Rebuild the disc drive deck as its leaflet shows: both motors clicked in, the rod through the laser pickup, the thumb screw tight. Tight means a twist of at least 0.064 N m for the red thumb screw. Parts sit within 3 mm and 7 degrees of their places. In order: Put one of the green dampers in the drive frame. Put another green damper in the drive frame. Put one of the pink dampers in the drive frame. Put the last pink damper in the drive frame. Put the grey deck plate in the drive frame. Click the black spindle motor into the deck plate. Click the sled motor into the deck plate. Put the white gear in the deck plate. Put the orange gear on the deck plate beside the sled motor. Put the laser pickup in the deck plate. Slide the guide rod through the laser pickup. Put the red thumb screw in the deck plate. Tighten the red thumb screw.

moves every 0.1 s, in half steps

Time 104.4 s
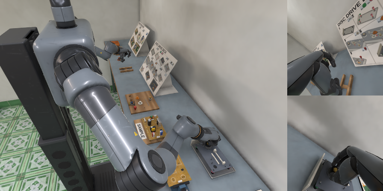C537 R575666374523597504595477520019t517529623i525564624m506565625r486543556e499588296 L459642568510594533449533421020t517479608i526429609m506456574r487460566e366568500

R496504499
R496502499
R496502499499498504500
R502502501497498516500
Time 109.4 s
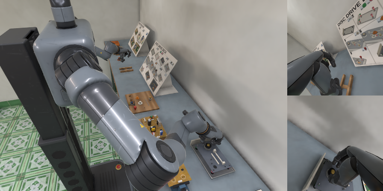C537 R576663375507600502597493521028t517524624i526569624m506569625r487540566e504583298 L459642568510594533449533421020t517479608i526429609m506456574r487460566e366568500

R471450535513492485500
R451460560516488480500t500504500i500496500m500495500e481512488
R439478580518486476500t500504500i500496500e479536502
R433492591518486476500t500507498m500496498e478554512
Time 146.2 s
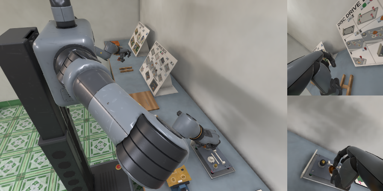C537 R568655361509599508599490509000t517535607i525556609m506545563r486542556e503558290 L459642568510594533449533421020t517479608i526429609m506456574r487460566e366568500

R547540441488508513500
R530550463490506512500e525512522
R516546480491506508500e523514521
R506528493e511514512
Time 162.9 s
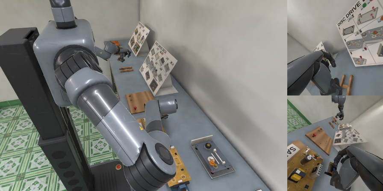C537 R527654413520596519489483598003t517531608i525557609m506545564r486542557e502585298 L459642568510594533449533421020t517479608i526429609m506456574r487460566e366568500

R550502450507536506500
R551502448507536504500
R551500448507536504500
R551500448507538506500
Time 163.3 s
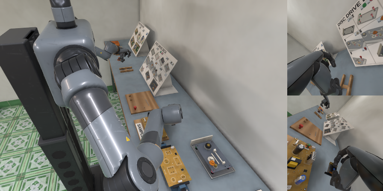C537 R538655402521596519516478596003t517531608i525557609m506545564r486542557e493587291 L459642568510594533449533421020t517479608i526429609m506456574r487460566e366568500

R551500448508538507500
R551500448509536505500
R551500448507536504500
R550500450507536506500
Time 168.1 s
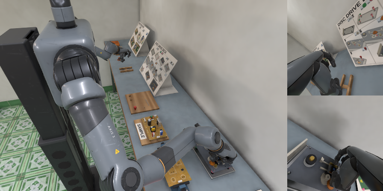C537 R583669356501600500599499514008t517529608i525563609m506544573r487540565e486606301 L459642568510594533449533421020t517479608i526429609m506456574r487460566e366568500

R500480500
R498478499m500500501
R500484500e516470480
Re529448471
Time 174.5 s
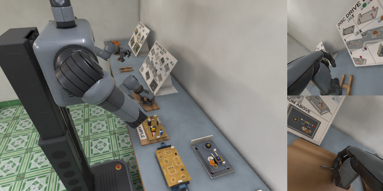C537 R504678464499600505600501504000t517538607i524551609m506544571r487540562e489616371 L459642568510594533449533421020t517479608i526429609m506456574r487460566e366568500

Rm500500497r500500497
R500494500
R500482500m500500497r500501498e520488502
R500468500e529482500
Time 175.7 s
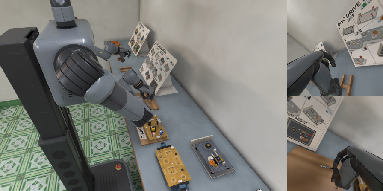C537 R505666463502600507600498504000t517538607i524551609m506544566r487541559e495613370 L459642569510594533449533421020t517479608i526429609m506456574r487460566e366568500

R532436449510502486500
R547452426511502484500e541494420
R558472411509502484500e541490404
R563488408509502484500e532488399
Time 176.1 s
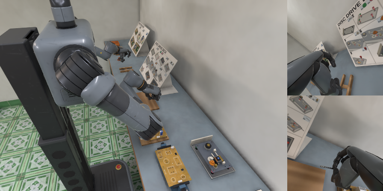C537 R515657447513598514599487502000t517538607i524551609m506544566r487541559e502612354 L459642568510594533449533421020t517479608i526429609m506456574r487460566e366568500

R563498406508502486500e523484396
R563500406508504488500e516476396
R563502406507504492500e511470399
R565500409e508464404
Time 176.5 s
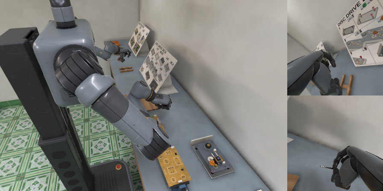C537 R529657427521596519598479499000t517538607i524551609m506544566r487541559e506607332 L459642568510594533449533421020t517479608i526429609m506456574r487460566e366568500

R565500409e504458409
R565500409499502502500e500452415
R565500409e497448420
R565498409499504502500e493446425
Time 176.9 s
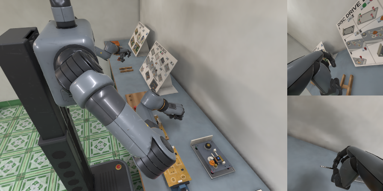C537 R543657408520596519598480498000t517538607i524551609m506544566r487541559e507597313 L459642568510594533449533421020t517479608i526429609m506456574r487460566e366568500

R565500409e490446430
R565500409502502501500e486444435
R565498409502502501500e484442441
R565498409499502502500e483444451
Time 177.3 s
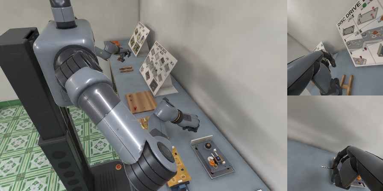C537 R557657388519596519598481496000t517538607i524551609m506544566r487541559e504585299 L459642568510594533449533421020t517479608i526429609m506456574r487460566e366568500

R565500409499502502500e483446457
R565500409499502502500
R564498411498502506500
R564498411497502510500
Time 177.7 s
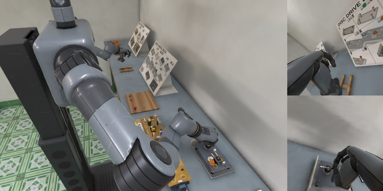C537 R571657368516597518599485495000t517538607i524551609m506544566r487541559e500574291 L459642568510594533449533421020t517479608i526429609m506456574r487460566e366568500

R567498409494504513500
R569498410492504514500e507460496
R568506412490502518500e515464505
R564518417490502518500e521476513
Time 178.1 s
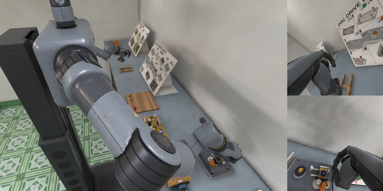C537 R585658349504599512600497493000t517538607i524551609m506544566r487541559e502566290 L459642568510594533449533421020t517479608i526429609m506456574r487460566e366568500

R552540432490502518500
R538560451489502517500
R523562471490502514500
R513552485493502510500
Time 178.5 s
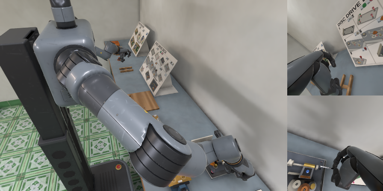C537 R592670339493600505599508492000t517538607i524551609m506544566r487541559e508569296 L459642568510594533449533421020t517479608i526429609m506456574r487460566e366568500

R504530495
hold
R500500500
R500500500
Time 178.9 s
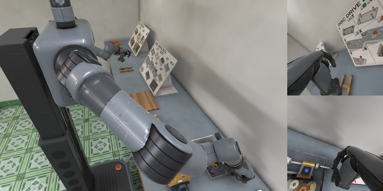C537 R592672339491600504599509492000t517538607i524551609m506544566r487541559e509571298 L459642568510594533449533421020t517479608i526429609m506456574r487460566e366568500

hold
R499502504
R498502506498502501500
R498502506i500495497m500500501r500500501
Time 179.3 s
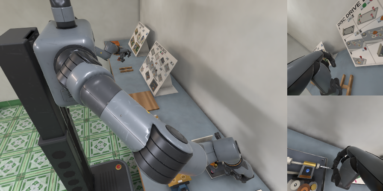C537 R592673340491600503599509491000t517538607i524551609m506544566r487541559e509571298 L459642568510594533449533421020t517479608i526429609m506456574r487460566e366568500

R499500504
R499500504
R499500504
R498500506
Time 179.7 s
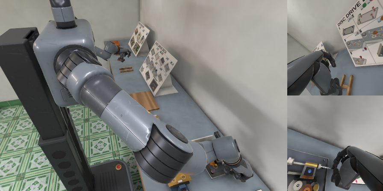C537 R592673340491600503599509491000t517538607i524551609m506544567r487541560e510572299 L459642568510594533449533421020t517479608i526429609m506456574r487460566e366568500

R498500506
hold
hold
R501500498
R501500496
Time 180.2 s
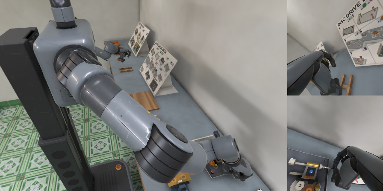C537 R592673341491600503599509491000t517538607i524551609m506544567r487541560e510572299 L459642568510594533449533421020t517479608i526429609m506456574r487460566e366568500

hold
hold
hold
R497498503502502501500
R495498509
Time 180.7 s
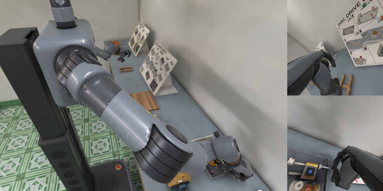C537 R592673341491600504599510490000t517538607i524551609m506544567r487541560e509572299 L459642568510594533449533421020t517479608i526429609m506456574r487460566e366568500

R495498509
R496500507
R498500506
R498500506
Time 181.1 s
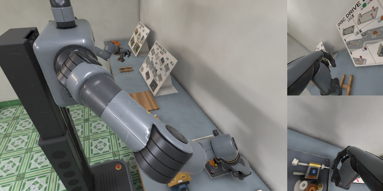C537 R591673343491599504599510490000t517538607i524551609m506544567r487541560e509572299 L459642568510594533449533421020t517479608i526429609m506456574r487460566e366568500

R498500506
R498500506
R498500508
R497500510500498500500
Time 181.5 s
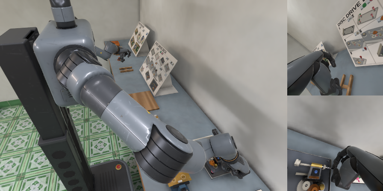C537 R591673344491599504599510490000t517538607i524551609m506544567r487541560e510572299 L459642568510594533449533421020t517479608i526429609m506456574r487460566e366568500

R497500511
R497500510
hold
hold
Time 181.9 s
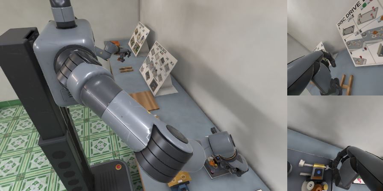C537 R590673346491599504599510491000t517538607i524551609m506544567r487541560e510573299 L459642568510594533449533421020t517479608i526429609m506456574r487460566e366568500

hold
R500502500508500500500
R501502498516500503500
R501502498511500503500
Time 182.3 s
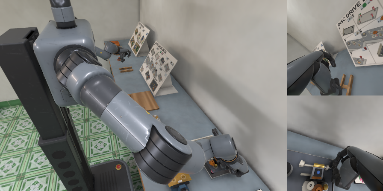C537 R590673346489599511599512491000t517538607i524551609m506544567r487541560e509573299 L459642568510594533449533421020t517479608i526429609m506456574r487460566e366568500

hold
R501500504
R498500506
R498498508
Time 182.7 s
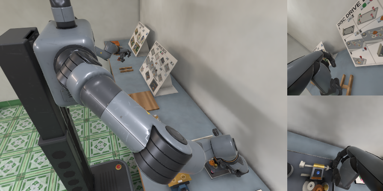C537 R590673346489599511599512491000t517538607i524551609m506544567r487541560e509573299 L459642568510594533449533421020t517479608i526429609m506456574r487460566e366568500

R498498508
R498500508
R498500506
R499498504492500498500
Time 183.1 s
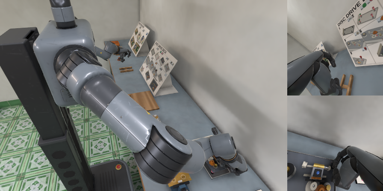C537 R590673348489599510599512491000t517538607i524551609m506544567r487541560e509573299 L459642568510594533449533421020t517479608i526429609m506456574r487460566e366568500

R499494504485500495500
hold
hold
hold
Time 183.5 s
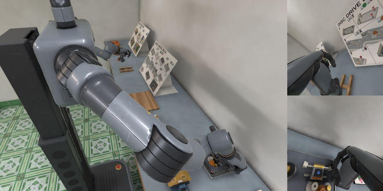C537 R590672348491600504599509491000t517538607i524551609m506544567r487541560e510573300 L459642569510594533449533421020t517479608i526429609m506456574r487460566e366568500

R500500500500496500500
R500500500500494500500
hold
hold
hold
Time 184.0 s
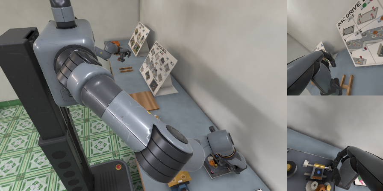C537 R590672348491600504599509493000t517538607i524551609m506544567r487541560e510573299 L459642568510594533449533421020t517479608i526429609m506456574r487460566e366568500

Rt501502500i500497498
Rt500501500i500499500
Rt500499500i500501500
Rt500498500i500502500
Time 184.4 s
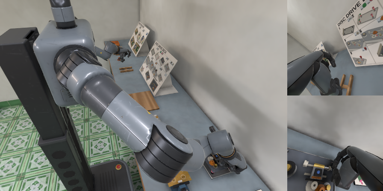C537 R590672348491600504599509493000t517538608i524552610m506544567r487541560e510573299 L459642568510594533449533421020t517479608i526429609m506456574r487460566e366568500

Rt500497500i500503500
Rt500495500i501507500m500500502r500500501
Rm500500504r500499504
Rt500499500m500500505r500499505
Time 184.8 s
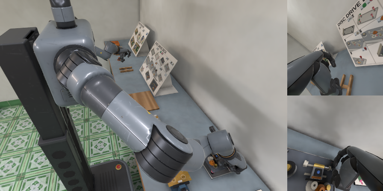C537 R590672348491600504599509493001t517533608i525558609m506544570r487541562e510573299 L459642568510594533449533421020t517479608i526429609m506456574r487460566e366568500

Rm500500505r500499505
hold
Rm500500502
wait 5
R503500490498498499500
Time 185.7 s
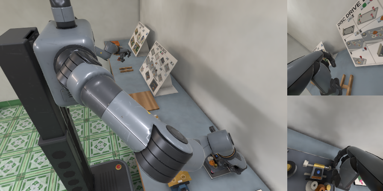C537 R590672348491600504599509493001t517534608i525559610m506544574r487540566e510573299 L459642568510594533449533421020t517479608i526429609m506456574r487460566e366568500

R511500472497494497500e499490496
R513500456497492497500e498486493
R509500448497492497500
R499502460495492496500
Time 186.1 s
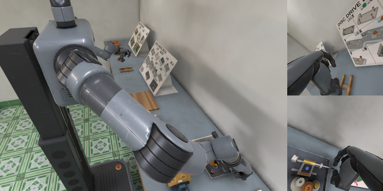C537 R592672340493600501600507498001t517534608i525559610m506544574r487540566e509571298 L459642568510594533448533421020t517479608i526429609m506456574r487460566e366568500

R485506481497492497500
R479504500
R487502509
R494502515
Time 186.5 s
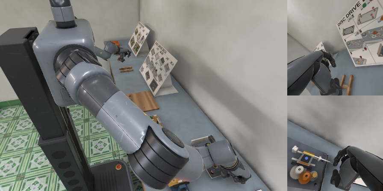C537 R589673338494600500600506502001t517534608i525559610m506544574r487540566e507571296 L459642568510594533449533421020t517479608i526429609m506456574r487460566e366568500

R495502515
R495500515
R494500515498500499500
R494498515
